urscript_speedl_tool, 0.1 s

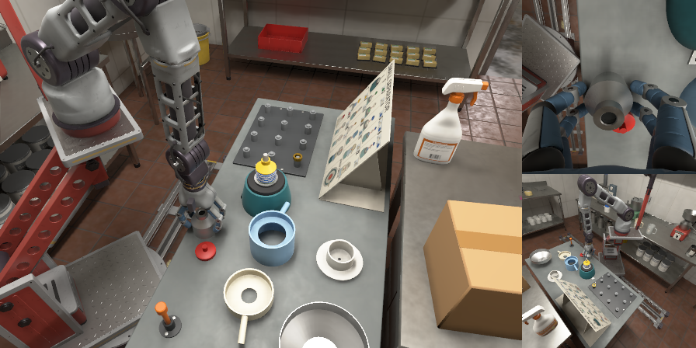R -181 806 619, 1 100 0, 98 -1 -20, 62, tips 18 -40 147, 18 38 147, -18 39 147, -18 -39 147. Base. Camera 1625, -2 71 70, 100 3 0

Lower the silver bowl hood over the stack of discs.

speedl(in_tool([0.000, 0.000, 0.000, 0.00, 0.00, 0.00]), a=5)
rq_move(147)
set_thumb([0.000, 0.018, 0.000])
set_index([0.000, -0.014, 0.000])
set_middle([0.000, -0.014, 0.000])
set_ring([0.000, 0.014, 0.000])
set_base([0.000, 0.000, 0.00])
